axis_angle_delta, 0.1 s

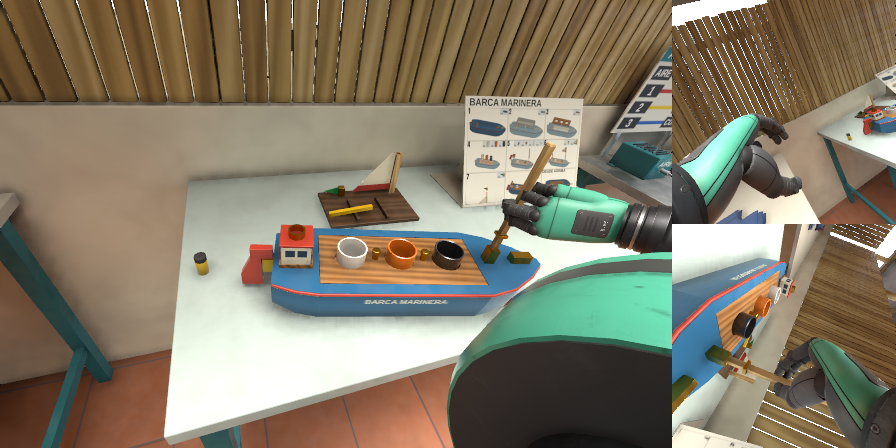R 250 -583 207, 78 -52 -35, 56 83 0, 6, tips 15 36 124, 23 57 125, 6 57 125, -10 43 56, -22 42 51. L 367 410 344, 31 -59 -74, -65 43 -62, 61, tips 15 -9 124, 23 -84 125, 7 -84 125, -10 -40 66, -21 -39 59. Base. Head -40 32. Camera 138 -58 478, 56 -55 -62, -64 -77 10

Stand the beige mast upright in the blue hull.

right position: 0.0 0.0 0.0; rotation: 0.78 0.56 0.28 0.1; gripper: 0.6; thumb: 0.0 -0.1 0.0; index: 0.0 0.1 0.0; middle: 0.0 0.1 0.0; ring: 0.0 0.0 0.0; little: 0.0 0.0 0.0
left gripper: 6.1; thumb: 0.0 0.0 0.0; index: 0.0 0.1 0.0; middle: 0.0 0.0 0.0; ring: 0.0 0.0 -0.1; little: 0.0 0.0 0.0
base: 0.0 0.0 0.0
